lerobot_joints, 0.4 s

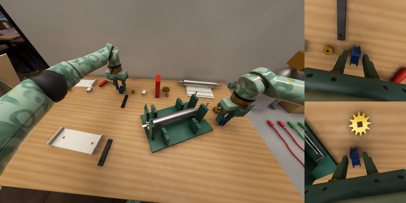R joints 105 60 -101 108 -121 98 8, 491 -307 37, 0 0 -100, 17 -99 0, 38. L joints 97 21 -85 44 -130 107 -18, 675 243 37, -1 -1 -100, 12 99 -1, 38. Torso joints 230. Base. Head 5 47. Camera 194 6 444, 68 6 -73, 8 -100 0
{"right_j1.pos": 105.5, "right_j2.pos": 60.4, "right_j3.pos": -101.0, "right_j4.pos": 108.3, "right_j5.pos": -121.3, "right_j6.pos": 97.7, "right_j7.pos": 8.3, "right_grip.pos": 34, "left_j1.pos": 96.7, "left_j2.pos": 21.3, "left_j3.pos": -84.5, "left_j4.pos": 44.1, "left_j5.pos": -130.0, "left_j6.pos": 107.1, "left_j7.pos": -18.3, "left_grip.pos": 34, "t1.pos": 230.2, "forward.pos": 0.0, "left.pos": 0.0, "turn_left.pos": 0.0, "pan.pos": 4.6, "tilt.pos": 46.7}

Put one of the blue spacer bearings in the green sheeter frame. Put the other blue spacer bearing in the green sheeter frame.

{"right_j1.pos": 105.5, "right_j2.pos": 60.4, "right_j3.pos": -101.0, "right_j4.pos": 108.2, "right_j5.pos": -121.2, "right_j6.pos": 97.7, "right_j7.pos": 8.2, "right_grip.pos": 12, "left_j1.pos": 96.8, "left_j2.pos": 21.4, "left_j3.pos": -84.6, "left_j4.pos": 44.6, "left_j5.pos": -130.2, "left_j6.pos": 107.1, "left_j7.pos": -18.0, "left_grip.pos": 13, "t1.pos": 230.2, "forward.pos": 0.0, "left.pos": 0.0, "turn_left.pos": 0.0, "pan.pos": 4.6, "tilt.pos": 46.7}
